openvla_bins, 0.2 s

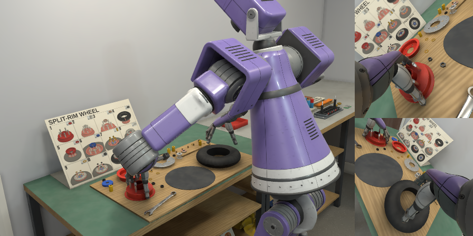R 193 102 1580, 5 95 31, -96 -4 28, 96, tips 15 -12 123, 21 106 124, 4 106 125, -13 107 122. L -140 273 1395, 4 95 31, 49 25 -84, 96, tips 15 14 123, 21 -105 124, 4 -105 125, -13 -100 121. Base. Camera 709, -5 -95 -31

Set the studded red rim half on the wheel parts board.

128 128 128 128 128 128 255 128 128 128 128 128 128 128 128 128 128 128 128 128 127 128 128 128 128 234 128 128 128 128 128 128 128 128 128 128 128 128 128 128 128
